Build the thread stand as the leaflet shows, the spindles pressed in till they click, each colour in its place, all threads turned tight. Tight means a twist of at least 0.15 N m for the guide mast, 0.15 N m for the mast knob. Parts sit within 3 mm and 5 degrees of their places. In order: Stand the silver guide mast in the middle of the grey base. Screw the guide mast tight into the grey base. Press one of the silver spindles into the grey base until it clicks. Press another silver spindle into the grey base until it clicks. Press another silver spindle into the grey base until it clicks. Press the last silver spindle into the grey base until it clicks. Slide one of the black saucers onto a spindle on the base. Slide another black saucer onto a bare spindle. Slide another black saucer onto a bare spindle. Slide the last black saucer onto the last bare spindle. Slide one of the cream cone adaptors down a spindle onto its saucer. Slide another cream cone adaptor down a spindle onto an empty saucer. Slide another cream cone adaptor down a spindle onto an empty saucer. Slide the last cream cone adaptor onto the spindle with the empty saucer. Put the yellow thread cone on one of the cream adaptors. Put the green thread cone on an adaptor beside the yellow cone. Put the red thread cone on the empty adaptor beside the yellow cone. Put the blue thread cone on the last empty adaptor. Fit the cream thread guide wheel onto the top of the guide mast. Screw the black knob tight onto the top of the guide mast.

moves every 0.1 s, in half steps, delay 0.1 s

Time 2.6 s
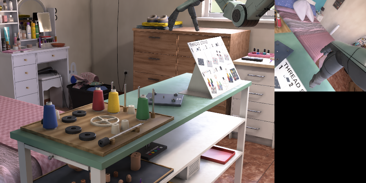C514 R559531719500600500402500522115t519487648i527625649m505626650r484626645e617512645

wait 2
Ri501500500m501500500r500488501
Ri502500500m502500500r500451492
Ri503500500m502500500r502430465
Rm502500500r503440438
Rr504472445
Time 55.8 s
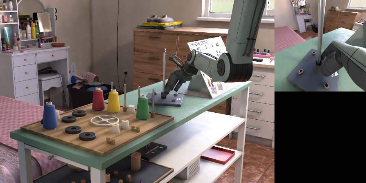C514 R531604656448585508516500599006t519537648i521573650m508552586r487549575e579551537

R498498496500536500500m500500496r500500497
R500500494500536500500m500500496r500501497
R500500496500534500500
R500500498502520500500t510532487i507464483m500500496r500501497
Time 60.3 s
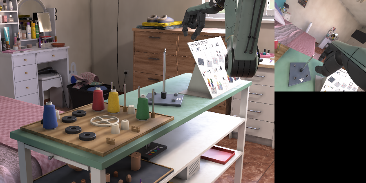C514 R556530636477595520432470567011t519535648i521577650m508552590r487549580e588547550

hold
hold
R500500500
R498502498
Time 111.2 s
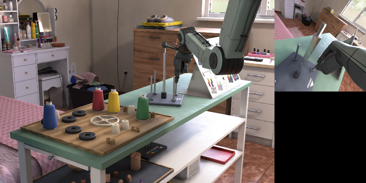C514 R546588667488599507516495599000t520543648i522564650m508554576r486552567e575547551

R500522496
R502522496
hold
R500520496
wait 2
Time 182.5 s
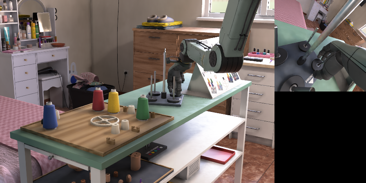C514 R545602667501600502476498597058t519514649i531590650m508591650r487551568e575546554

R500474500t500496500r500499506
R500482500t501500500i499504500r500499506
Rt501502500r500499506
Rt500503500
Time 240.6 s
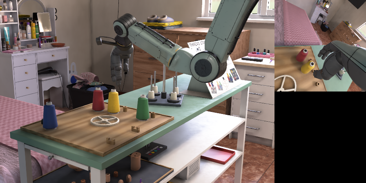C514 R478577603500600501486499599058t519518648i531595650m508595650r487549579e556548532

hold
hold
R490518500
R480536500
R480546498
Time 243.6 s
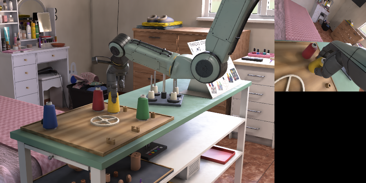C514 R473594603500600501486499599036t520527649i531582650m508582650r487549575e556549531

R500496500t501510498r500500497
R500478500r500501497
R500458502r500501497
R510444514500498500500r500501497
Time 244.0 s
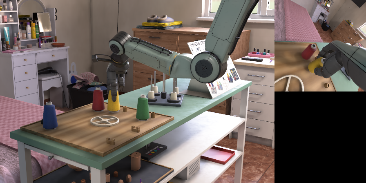C514 R473590603500600501486499599036t520527649i531582650m508582650r487550571e556548531

R522438528500496500500t501511498i499494499m499495498r500501497
R537432544500492500500t501513498i499493499m499494498
R547432555500490500500r500501498
R557436563500490500500i499493498r500501499
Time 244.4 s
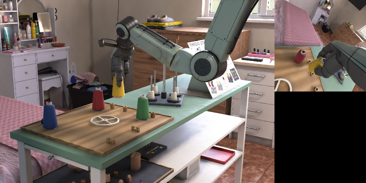C514 R483573614499600501480499598035t520528649i531582650m508582650r487551568e557548535

R561440567500488500500
R563444567500486500500
R565446567502486500500
R567450567502488498500
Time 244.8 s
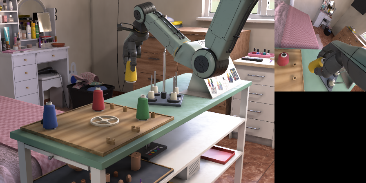C514 R495562627499600501470499595035t520527649i531582650m508582650r487551567e559547543

R567456567500488498500
R561466563500488500500
R557476555500488500500
R549492545500490498500
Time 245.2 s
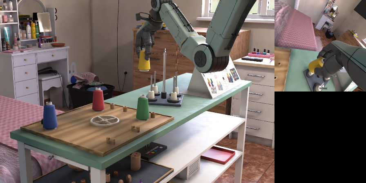C514 R510554643499600501460499592035t520527649i531582650m508582650r487551567e562544552

R540510535500492498500
R522524520
R506530506
R500522500
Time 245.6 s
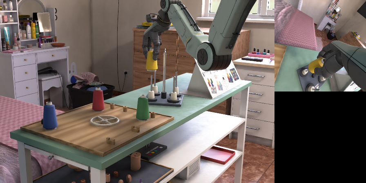C514 R515559646500600500458500591035t520527649i531582650m508582650r487551567e565544554

hold
hold
Rt500513497
hold
R500502500
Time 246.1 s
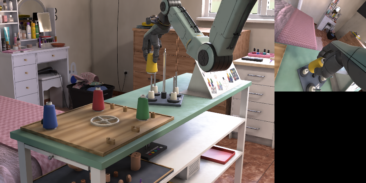C514 R515560646500600501458499591035t519528649i531582650m508582650r487551567e565544553

R500504500498498500500
R500504500
R500506502
R500518500
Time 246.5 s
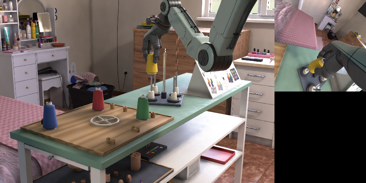C514 R515561646500600500457500590035t519528649i531582650m508582650r487551567e565544553

R500532500
R500544500
R500552500
R500554500
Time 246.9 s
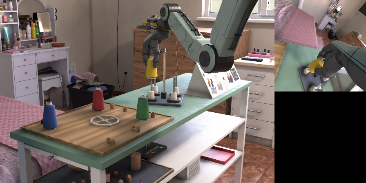C514 R515569647500600499457501590035t519528649i531582650m508582650r487551567e567546550

R500550500
R500538498
R500528498
R500516500
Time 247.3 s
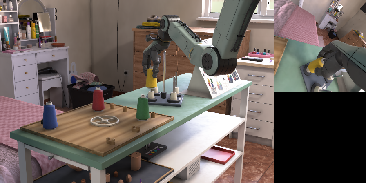C514 R515580646500600500457500590035t519528649i531582650m508582650r487551567e568547548

hold
hold
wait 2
R500500498
R500502498
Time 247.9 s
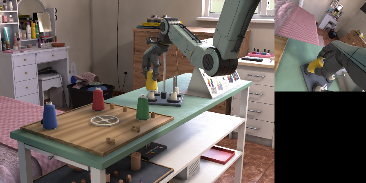C514 R515581646500600500457500590035t519528649i531582650m508582650r487551567e568547547

R500504498
R500506498
R500512498
R500520498
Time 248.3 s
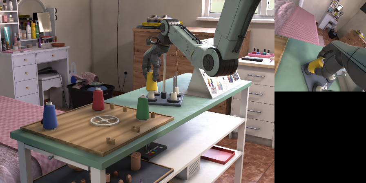C514 R515582646500600500457500590035t519528649i531582650m508582650r487551567e569547546

R500522500
R500522500
R500520500
R500518500
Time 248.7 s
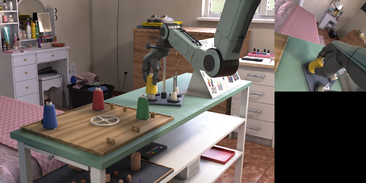C514 R515587646500600500457500590035t519528649i531582650m508582650r487551567e569548546

R500510500502500500500
hold
hold
hold
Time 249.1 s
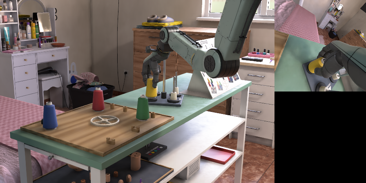C514 R515589646500600500457500590035t519528649i531582650m508582650r487551567e569548545

R500500500t501510498i499495499m500496499
R500502500t500503500i500498500m500499500
Rt500499500i500501500m500501500
hold
Ri500501500m500501500
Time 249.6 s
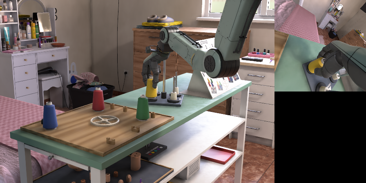C514 R514589646500600500457500590038t519526649i531583650m508583650r487551567e569548545

Rt500499500i500501500m500501500
Rt500497500i500503500m500503500
Rt500493500i500507500m500507500r500499503
Rt500492500i500510500m500510500r500497507
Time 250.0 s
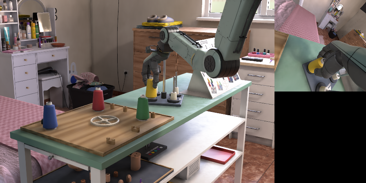C514 R515589646500600500457500590045t519523649i531587650m508586650r487551568e569548545

Ri500508500m500509500r500497508
Rt501497500r500498507
Rr500500505
R500496500r500500504
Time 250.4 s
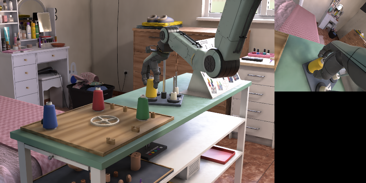C514 R515589646500600500457500590059t519517649i531594650m508595650r487548577e569548545

R500474500
R500448498r500500501
R496432488500492500500
R492432476500484500500
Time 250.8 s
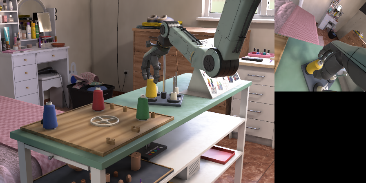C514 R514579645500600501455499589059t520517649i531594650m508595650r487548580e569548546

R487444462500474500500
R483460452500466498500
R483476446500464498500
R485484444498464500500
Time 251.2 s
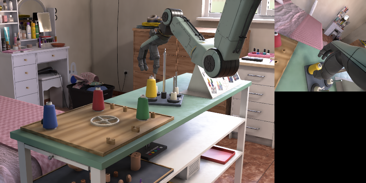C514 R511569635500600502436498577059t520517649i531595650m508595650r487548580e569548544

R487488442498464500500
R487492442498464498500
R487496442498464498500
R489496442498464500500
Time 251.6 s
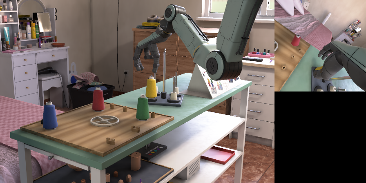C514 R508567623501600502417499556059t520517649i531595650m508595650r487548580e571550541

R489498440498462500500
R489498440498462500500
R489500440498464500500
R491502440498464500500
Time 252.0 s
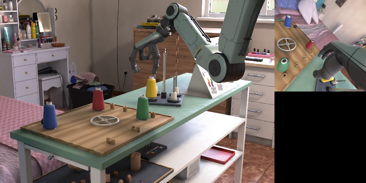C514 R506567609500600503405499531059t520517649i531595650m508595650r487548580e572551537

R491506440496464500500
R491508440498464500500
R493512440498464500500
R495518440498464500500
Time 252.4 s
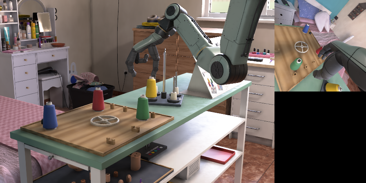C514 R504568596500600502400500503059t520517649i531595650m508595650r487548580e573551534

R495524446496468500500
R497528456496476500500
R500532468498484500500
R500532482498492500500
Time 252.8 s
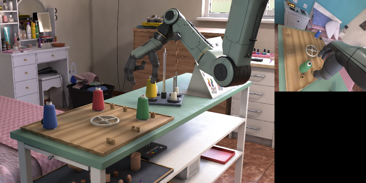C514 R503574586500600501401500484059t520517649i531595650m508595650r487548580e575552529

R500518492
R500506498
hold
hold
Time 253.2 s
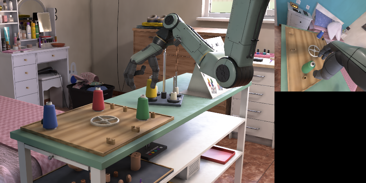C514 R503577585500600500401500483059t520517649i531595650m508595650r487548580e576553528

R502518490
R504536480
R504544480
R502546486
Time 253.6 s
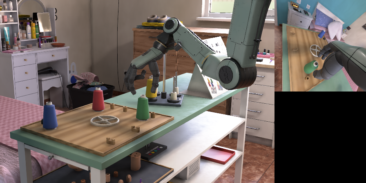C514 R504583582500600500401500483059t520517649i531595650m508595650r487548580e578553524

R500544494
R500538498
R500530500
R500522500
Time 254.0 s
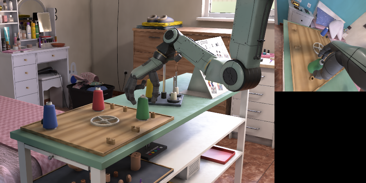C514 R504592581500600500401500483059t520517649i531595650m508595650r487548580e580553521

R500510500
hold
R500500500
hold
Rt500502500i500498500m500498500
R500502500t500505500i500495500m500495500
R500504500t500505500i500495500m500495500
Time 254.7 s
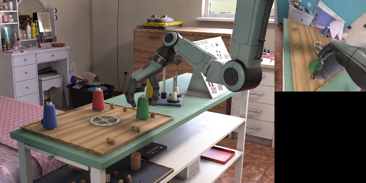C514 R504594581500600500401500483055t520518649i531593650m508593650r487548580e580553521

R500504500t500505500i500494500m500495500
Rt500504500i500494500m500495500
Rt500504500i500494500m500495500
Rt500504500i500494500m501495500
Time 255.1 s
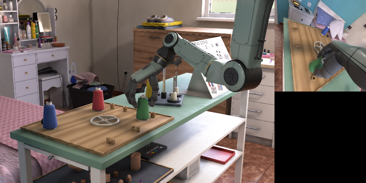C514 R504594581500600500401500483041t520525649i531584650m508586650r487548580e580554521

Rt500504500i500494500m501495500
Rt500505500i500494500m500495500
Rt499500500i500499500m500498500
Rt500506499i499497499m500498499
Rt501511498i499495498m500496498r500500497
Rt501515497i499493498m500494498r500500496
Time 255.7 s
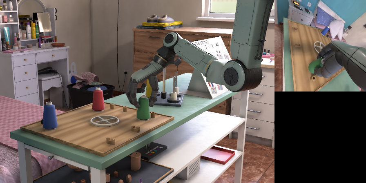C514 R504594581500600500401500483036t520526649i531581650m508582650r487548579e580554521

Ri499493498
Rt501514497i499492498m500494498r500500496
hold
Rr500500497
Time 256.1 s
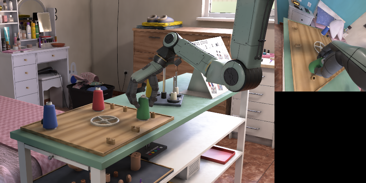C514 R504594581500600500401500483035t520527649i531581650m508582650r487548574e580554521

R500496500r500501497
R500480500
R500462502r500501497
R500450514
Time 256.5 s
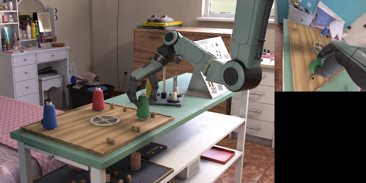C514 R504590581500600500401500483035t520527649i531581650m509582650r487549570e580553522

R498444530500502502500r500501498
R499442550500504502500
R499444568500506502500r500502498
R499446578500506502500
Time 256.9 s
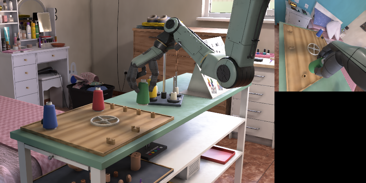C514 R504577592498600501401498486035t520527649i531581650m509582650r487551568e575552531

R501450584500506500500
R501452588500508500500
R501452590502508500500
R503454590502508500500
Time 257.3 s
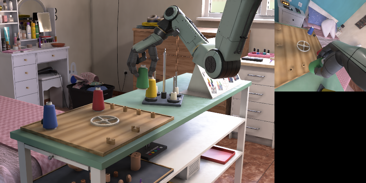C514 R504565614497600501400497492035t520527649i531581650m509582650r487552567e568547548

R503456592502508500500
R505458592502508500500
R507460592502508500500
R507462590500508500500
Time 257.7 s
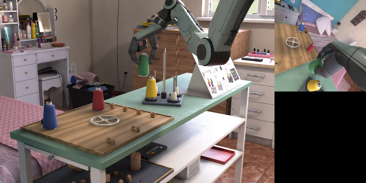C514 R505556635497600501400497498035t520527649i531581650m509582650r487552567e565538565

R509462592500508500500
R513464594502510500500
R519470592502510500500
R527480588502510500500
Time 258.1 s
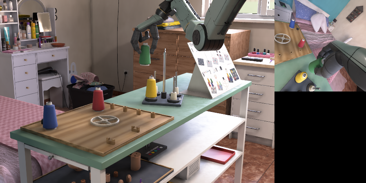C514 R509549655498600500400498505035t520527649i531581650m509582650r487552567e564527581

R533490582502510500500
R539506567502510498500
R541520551500508498500
R536532536500506498500
